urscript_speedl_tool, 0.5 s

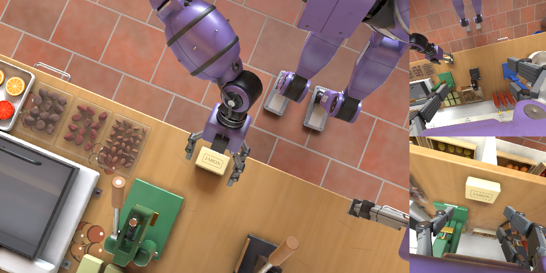R 20 1038 42, -23 79 -57, 92 0 -39, 106. L 274 598 -66, 0 100 0, 92 0 -38, 128. Camera 1124, 0 99 10, 100 0 0

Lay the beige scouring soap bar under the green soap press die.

speedl(in_tool([0.073, -0.001, 0.041, 0.00, 0.00, 0.00]), a=5) # right
rq_move(44) # right
speedl(in_tool([0.000, 0.000, 0.000, 0.00, 0.00, 0.00]), a=5) # left
rq_move(0) # left
